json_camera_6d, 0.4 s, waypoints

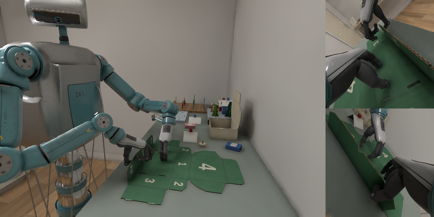R -90 219 710, 13 96 24, 98 -17 13, 26, tips 16 19 106, 16 77 107, 6 44 74. L 8 212 829, 0 97 22, 13 -22 97, 52, tips 15 -13 125, 21 -80 125, 4 -80 125. Base. Camera 412, 1 -97 -23
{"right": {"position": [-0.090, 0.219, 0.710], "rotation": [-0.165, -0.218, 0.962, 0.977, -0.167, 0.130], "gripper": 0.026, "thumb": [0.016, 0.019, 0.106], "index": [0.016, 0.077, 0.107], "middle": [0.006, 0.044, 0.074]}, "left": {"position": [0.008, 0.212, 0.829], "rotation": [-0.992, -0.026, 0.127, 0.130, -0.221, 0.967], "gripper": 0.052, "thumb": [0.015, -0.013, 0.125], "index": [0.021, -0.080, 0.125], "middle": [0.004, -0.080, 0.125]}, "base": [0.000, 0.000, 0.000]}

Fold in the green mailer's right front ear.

{"right": {"position": [-0.110, 0.250, 0.681], "rotation": [-0.458, -0.203, 0.865, 0.882, -0.229, 0.413], "gripper": 0.028, "thumb": [0.015, 0.018, 0.106], "index": [0.016, 0.077, 0.107], "middle": [0.006, 0.044, 0.074]}, "left": {"position": [0.003, 0.232, 0.837], "rotation": [-0.992, -0.032, 0.124, 0.128, -0.224, 0.966], "gripper": 0.037, "thumb": [0.022, -0.019, 0.124], "index": [0.021, -0.080, 0.125], "middle": [0.004, -0.080, 0.125]}, "base": [0.000, 0.000, -0.001]}
